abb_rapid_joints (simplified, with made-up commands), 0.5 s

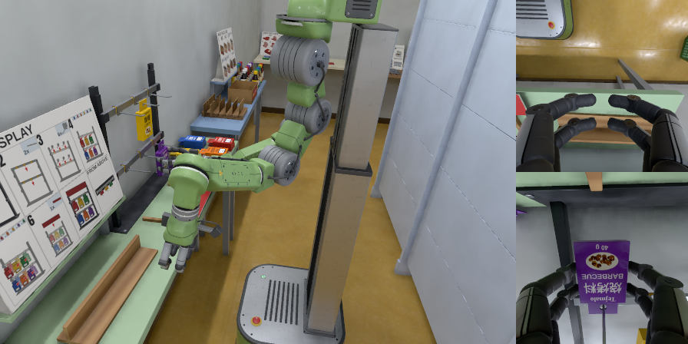R joints -35 -13 11 78 -98 -43 34, 562 -38 119, 100 0 -1, 0 100 0, 65, tips 18 -40 146, 18 41 146, -18 41 146, -18 -40 146. L joints 55 -24 55 80 57 -133 -94, 322 482 112, 17 0 -99, 0 100 0, 15, tips 18 15 130, 18 -15 131, -18 -15 131, -18 16 131. Torso joints 737. Base. Camera 75 1075 698, 9 -88 -47, -99 -14 6
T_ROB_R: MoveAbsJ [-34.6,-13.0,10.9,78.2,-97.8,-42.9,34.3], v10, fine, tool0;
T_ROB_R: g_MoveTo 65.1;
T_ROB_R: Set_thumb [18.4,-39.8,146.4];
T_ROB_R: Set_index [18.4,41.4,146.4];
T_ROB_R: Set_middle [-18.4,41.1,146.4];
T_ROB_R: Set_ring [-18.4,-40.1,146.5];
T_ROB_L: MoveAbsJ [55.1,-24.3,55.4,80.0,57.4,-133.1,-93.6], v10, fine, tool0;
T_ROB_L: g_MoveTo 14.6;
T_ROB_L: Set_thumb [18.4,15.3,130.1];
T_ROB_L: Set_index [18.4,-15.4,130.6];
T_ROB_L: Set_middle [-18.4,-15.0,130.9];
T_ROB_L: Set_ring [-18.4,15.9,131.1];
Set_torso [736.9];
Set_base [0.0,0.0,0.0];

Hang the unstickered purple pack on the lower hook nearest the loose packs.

T_ROB_R: g_MoveTo 82.6;
T_ROB_R: Set_thumb [18.4,-49.3,146.5];
T_ROB_R: Set_index [18.4,50.1,146.4];
T_ROB_R: Set_middle [-18.4,49.9,146.4];
T_ROB_R: Set_ring [-18.4,-49.5,146.6];
T_ROB_L: g_MoveTo 14.2;
T_ROB_L: Set_thumb [18.4,15.2,130.1];
T_ROB_L: Set_index [18.4,-15.5,130.5];
T_ROB_L: Set_middle [-18.4,-15.1,130.9];
T_ROB_L: Set_ring [-18.4,15.5,131.0];
Set_base [0.0,-0.1,0.0];
